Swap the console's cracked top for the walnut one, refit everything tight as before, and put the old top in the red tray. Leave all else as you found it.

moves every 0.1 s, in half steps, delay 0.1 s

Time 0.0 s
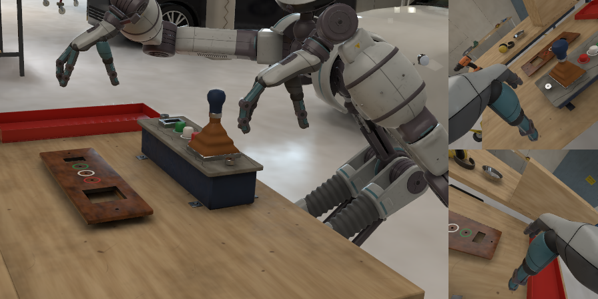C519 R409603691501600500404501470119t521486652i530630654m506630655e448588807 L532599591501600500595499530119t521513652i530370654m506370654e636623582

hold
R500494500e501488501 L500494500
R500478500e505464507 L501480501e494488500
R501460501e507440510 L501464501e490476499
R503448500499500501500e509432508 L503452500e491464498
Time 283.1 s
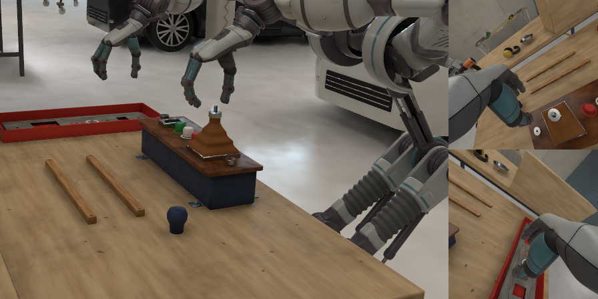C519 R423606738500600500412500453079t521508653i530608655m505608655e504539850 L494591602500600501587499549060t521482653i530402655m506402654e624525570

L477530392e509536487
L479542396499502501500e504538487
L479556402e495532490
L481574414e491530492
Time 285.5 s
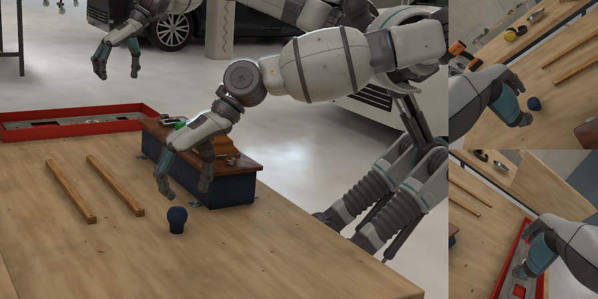C519 R423606738500600500412500453079t521508653i530608655m505608655e504539850 L485630564500600500588500547060t521482653i530402655m506402654e618539566

L479550505
L489558500
L497550500
L501534501
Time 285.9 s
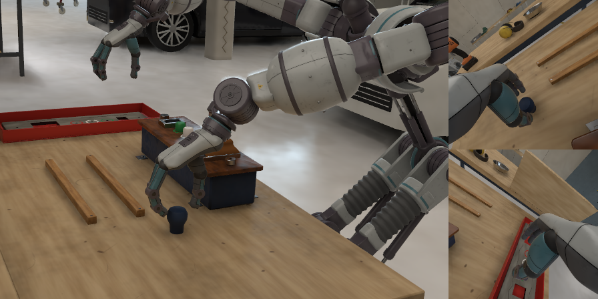C519 R423607738500600500412500453079t521508653i530608655m505608655e504539850 L482642564500600500588500547060t521482653i530402655m506402654e611541566

L501516501
L500504500
hold
hold
Lt500497500i500502500m500502500
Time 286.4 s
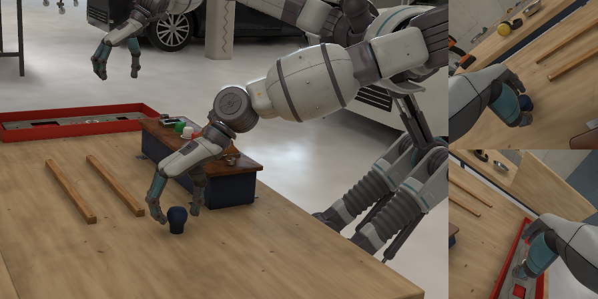C519 R423606738500600500412500453079t521508653i530608655m505608655e504539850 L482644564500600500588500547060t521482653i530402655m506402654e610542566

Lt500494500i500505500m500505500
Li500505500m500505500
Lt500495500i500505500m500505500
Lt500496500i500505500m500505500
Lt500496500i500505500m500505500
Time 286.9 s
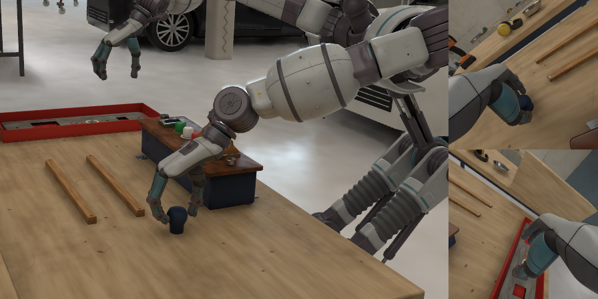C519 R423606738500600500412500453079t521508653i530608655m505608655e504539850 L482644564500600500588500547047t521476653i530408655m506408654e610542566

Lt500496500i500505500m500505500
Lt500496500i500501500m500505500
Lt500500499m500505500
Lt500497499i500503499m500500499
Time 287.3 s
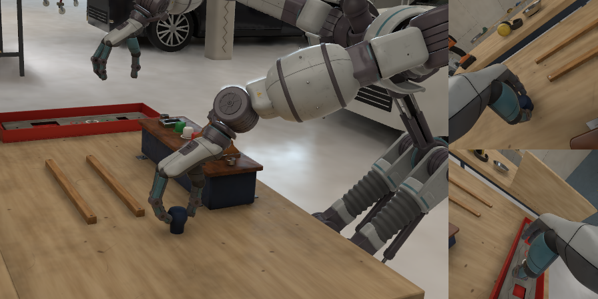C519 R423606738500600500412500453079t521508653i530608655m505608655e504539850 L482644564500600500588500547040t521473654i530412655m506414655e610542566

Lt500491499i500506499m500501499
Li500506499
L500496500499498499500t501490498i500506499m500503499e501504499
L500476500499492499500i500507499
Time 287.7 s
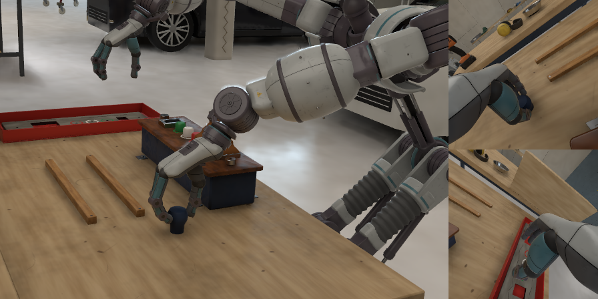C519 R423606738500600500412500453079t521508653i530608655m505608655e504539850 L482644564500600500588500547038t521472653i530413655m505414654e611542566

L500448503500482500500
L502412507501466501500t501490498
L503386511500450500500i500508498
L505374521499440499500t501488498i500509498m501504499
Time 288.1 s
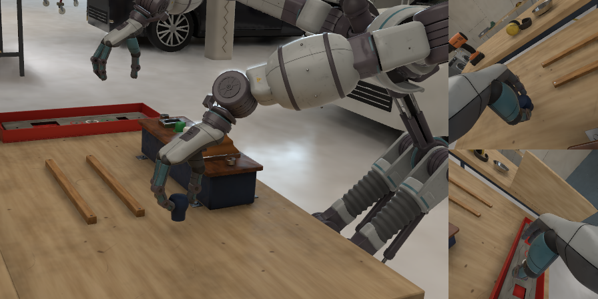C519 R423607738500600500412500453079t521508653i530608655m505608655e504539850 L482630565499600500577500563038t522472653i530413655m505414654e612536567

L507372531499436499500t501487498
L510376545499436499500
L515382557500438497500i499509498m500504499e459426538
L520392573500438497500e452430543
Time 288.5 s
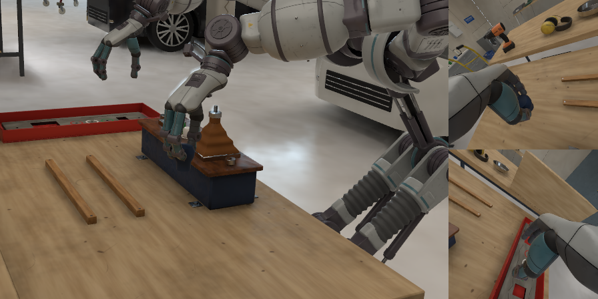C519 R423607738500600500412500453079t521508653i530608655m505608655e504539850 L484603573499600500540500592037t522472653i530413655m506414654e606521574

L523406587500436497500
L525424602500436497500
L529440613500438497500
L532458622500438497500
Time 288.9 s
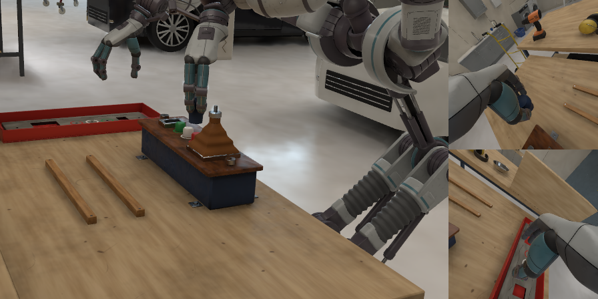C519 R423606738500600500412500453079t521508653i530608655m505608655e504539850 L490585592498600500494500600037t521472653i530413654m506414654e595506585

L533474623501438496500
L533494620501438496500
L528510611503442497500e437478551
L520528576503458497500e450498530
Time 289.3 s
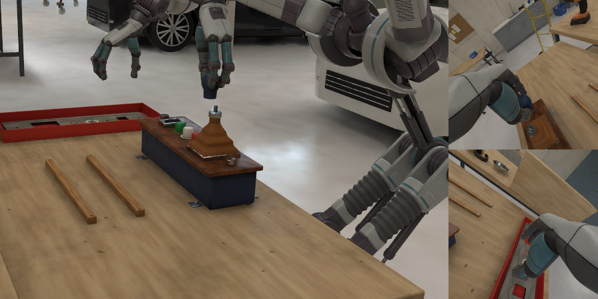C519 R423606738500600500412500453079t521508653i530608655m505608655e504539850 L497580618499600499450500587037t521472653i530413654m506414654e582498597

L510538536503474497500e464510513
L505530510503486497500
hold
hold
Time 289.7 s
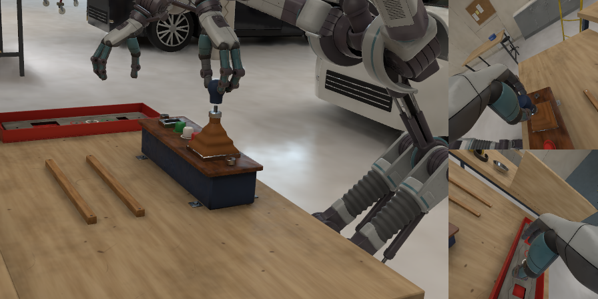C519 R423607738500600500412500453079t521508653i530608655m505608655e504539850 L499586625500600499436500576037t522472653i530413654m506414654e577499598

L500498503
hold
hold
L500504500
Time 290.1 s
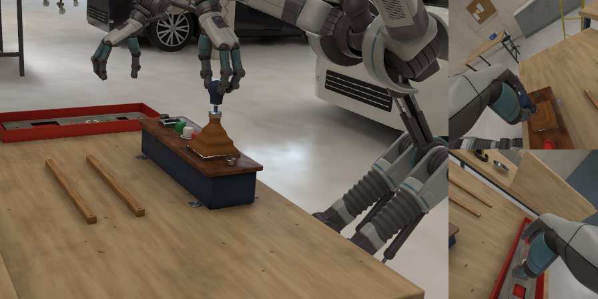C519 R423606738500600500412500453079t521508653i530608655m505608655e504539850 L499586625500600500436500577037t522472653i530413654m506414654e577499599

L501508501
L500512503
L499514501
L500516500
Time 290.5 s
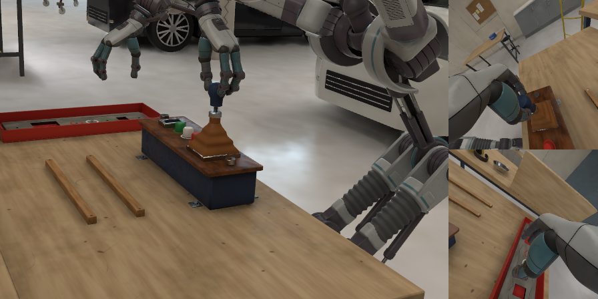C519 R423606738500600500412500453079t521508653i530608655m505608655e504539850 L499588626500600500436500577037t522472653i530413654m506414654e576500598

L500516500
L500510500
hold
hold
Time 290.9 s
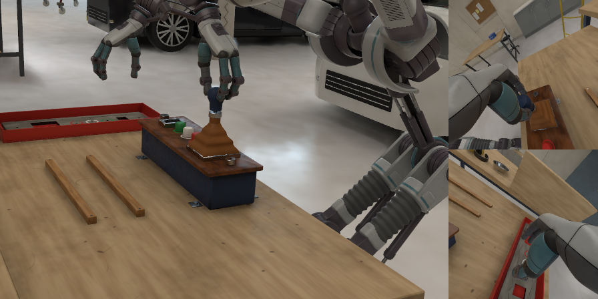C519 R423606738500600500412500453079t521508653i530608655m505608655e504539850 L499590626500600500436500577037t522471653i530413654m506414654e575500598

hold
L500506500500544500500
L499506501500590500500e547506467
L501504501500606500500
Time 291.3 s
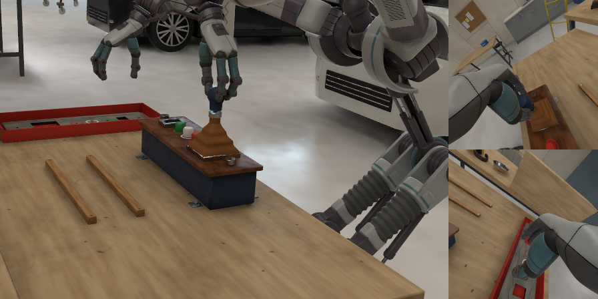C519 R423607738500600500412500453079t521508653i530608655m505608655e504539850 L499591626500600500464500593037t522471653i530413654m506414654e580501595

L501506501500608500500
L501506501500608500500e591534437
L501504501500608500500
L501506501501606501500
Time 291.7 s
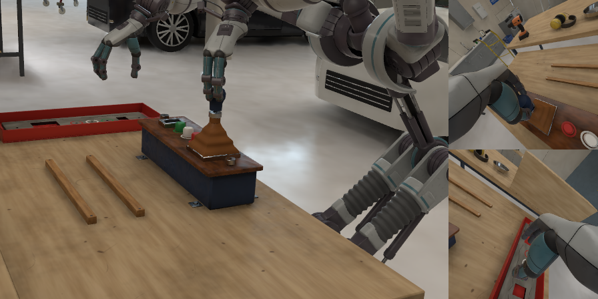C519 R423606738500600500412500453079t521508653i530608655m505608655e504539850 L499591626501600500532500595037t522471653i530413654m506414654e593504587

L501506501501604501500e603578432
L503506500501596501500e597572445
L503506500501590501500
L501506501501584501500
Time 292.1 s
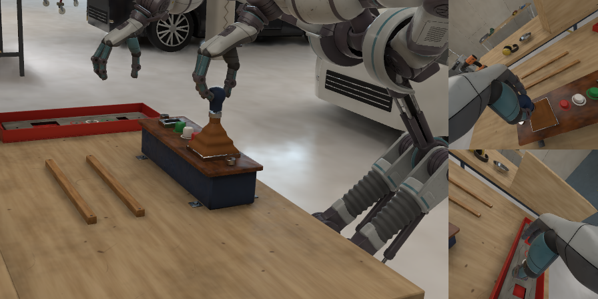C519 R423606738500600500412500453079t521508653i530608655m505608655e504539850 L499591626501600499588499547037t522471653i530413654m506414654e614517574

L501506499501578501500
L501506499501574501500
L500506500503572500500
L500506500503570500500t499487497
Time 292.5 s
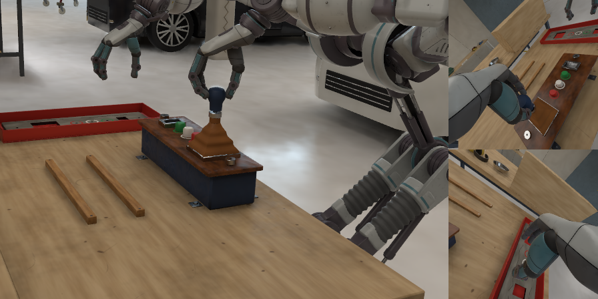C519 R423606738500600500412500453079t521508653i530608655m505608655e504539850 L500591627500600499599499485037t522471653i530414654m506414654e626530568

L500506500503570500500e497536489
L500506500501570499500
L499506499501570499500
L499504499501572499500
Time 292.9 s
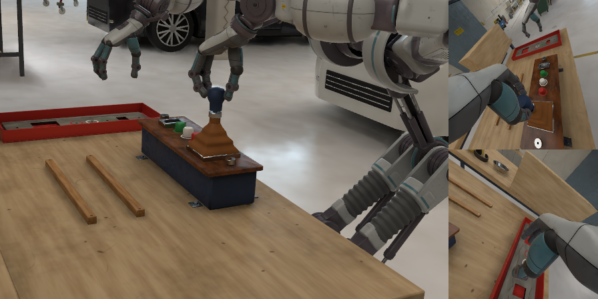C519 R423606738500600500412500453079t521508653i530608655m505608655e504539850 L500591626500600499578500437037t521472653i530414654m506414654e623535566

L499506499501576499500
L499506499501582499500
L499506499500588497500
L499506499500596497500e407502518
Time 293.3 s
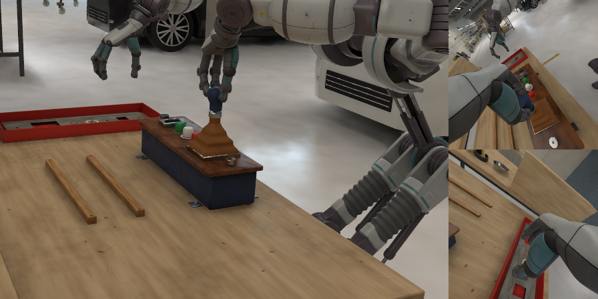C519 R423606738500600500412500453079t521508653i530608655m505608655e504539850 L500591626500600500528500404037t521471653i530414654m506415654e610535568

L499506499499604499500
L497504500499608499500
L497506500498608496500
L497506500498608496500
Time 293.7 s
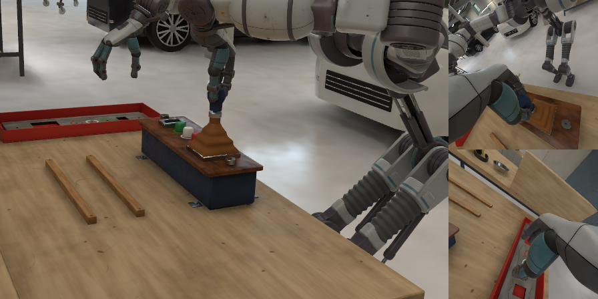C519 R423606738500600500412500453079t521508653i530608655m505608655e504539850 L500591625499600501452500412037t522472653i530414654m506415654e589534574

L496504502497608497500
L496504502496608499500
L497504503496608499500e439472542
L497504503497606497500e457436550
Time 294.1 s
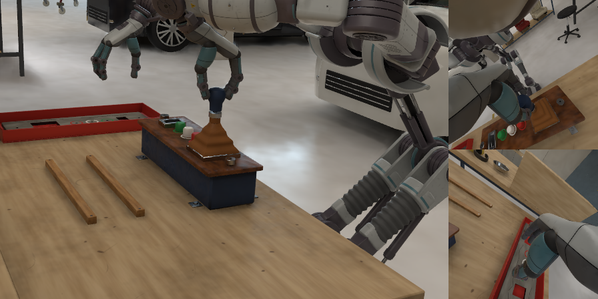C519 R423606738500600500412500453079t521508653i530608655m505608655e504539850 L500591625499600501403499474037t522471653i530414654m506415654e574531582

L497504503497602497500e475418551
L499504501496570499500e487444534
hold
hold
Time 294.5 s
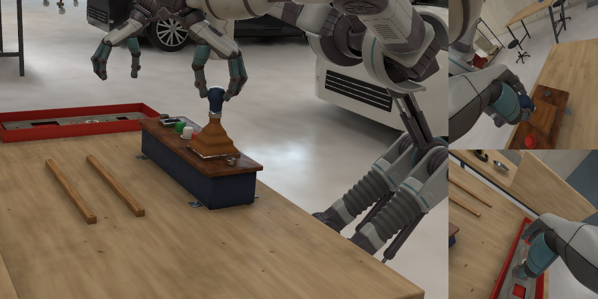C519 R423606738500600500412500453079t521508653i530608655m505608655e504539850 L499591625500600500403500524037t523471653i530414654m506415654e571519589

hold
L500502503500498500500t499489498i500508498
L500502503500496500500t500496500i500503500m500501500
L500502503500496500500t501500500i499500500m500500499
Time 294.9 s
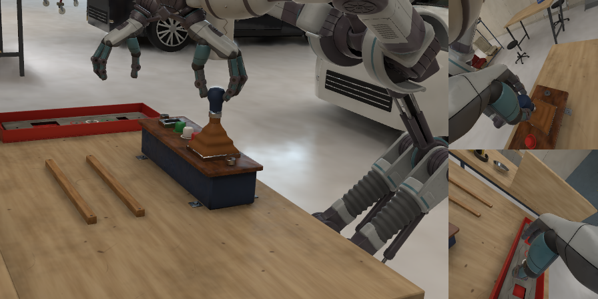C519 R423606738500600500412500453079t521508653i530608655m505608655e504539850 L499591625500600500402500522037t522472653i530414654m506414654e571519589

Lt500501500i500499500m500499500
hold
L500500503500492500500t500501500i500499500m500499500
L501500501500454500500t500502500i500498500m500498500
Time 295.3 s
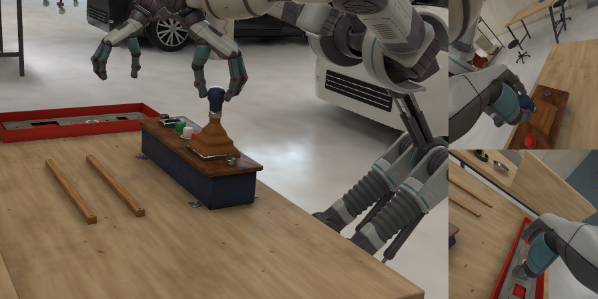C519 R423606738500600500412500453079t521508653i530608655m505608655e504539850 L499591626500600500402500519041t522473653i530411655m506413654e571519589

L501500499500416500500t500505500i499495500m500494500
L500500497501398501500i499495500m500494500
L501500499501394501500t499503500i500497500
L503500497503394500500
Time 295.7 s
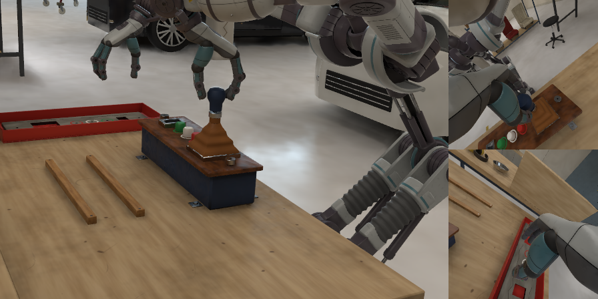C519 R423607738500600500412500453079t521508653i530608655m505608655e504539850 L499591626500600499413499451051t522478653i529406655m506407654e577520585

L503498500503394503500
L503498500503394503500
L503498500503394503500
L503498500503394503500
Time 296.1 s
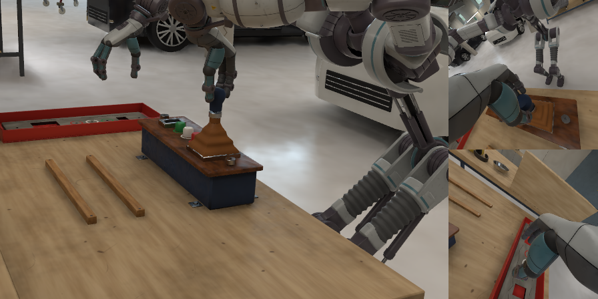C519 R423606738500600500412500453079t521508653i530608655m505608655e504539850 L500591626501600498474499404051t521478653i530406655m506406654e594521577

L501498499503394503500e609498470
L500498500503398503500
L501498501502404504500
L501498501502410504500
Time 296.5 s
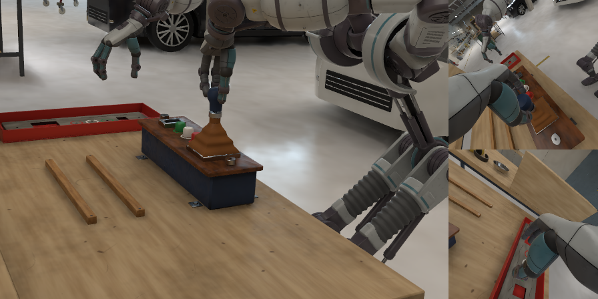C519 R423606738500600500412500453079t521508653i530608655m505608655e504539850 L500591626502600499548498412051t521478653i530406655m506406654e614519573

L501498501502414504500e569448517
L499498501502420504500
L500498503499432504500
L500498503499442501500e510386575
